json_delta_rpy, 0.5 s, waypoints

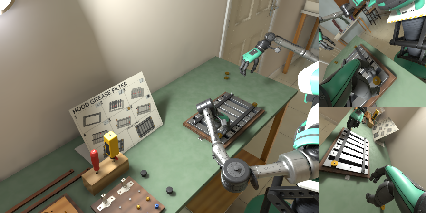R 470 -403 152, 0 -2 -100, 63 78 -1, 38, tips 15 20 124, 24 73 126, 7 74 125, -10 40 66, -21 39 60. L 454 66 65, 0 0 -100, 46 89 0, 37, tips 15 -21 125, 24 -73 125, 7 -73 125, -10 -40 66, -21 -40 59. Base. Camera 226 1054 991, 39 -68 -62, -87 -50 1

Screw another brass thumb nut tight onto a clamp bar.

{"right": {"position": {"x": 61.6, "y": -46.1, "z": -29.1}, "rotation": {"roll": 0.2, "pitch": 0.0, "yaw": -8.8}, "thumb": {"thumb_x": 0.1, "thumb_y": -0.3, "thumb_z": 0.0}, "middle": {"middle_x": 0.0, "middle_y": 0.1, "middle_z": 0.0}, "ring": {"ring_x": 0.0, "ring_y": -0.1, "ring_z": -0.1}, "little": {"little_x": -0.6, "little_y": -0.2, "little_z": -0.7}}, "left": {"position": {"x": 5.4, "y": 102.8, "z": 44.3}, "rotation": {"roll": 0.2, "pitch": -0.2, "yaw": 20.5}, "grip": 0.39, "thumb": {"thumb_x": 0.1, "thumb_y": 0.2, "thumb_z": 0.0}, "index": {"index_x": 0.0, "index_y": -0.3, "index_z": 0.0}, "middle": {"middle_x": 0.0, "middle_y": -0.1, "middle_z": 0.0}, "little": {"little_x": 0.3, "little_y": 0.0, "little_z": 0.1}}}
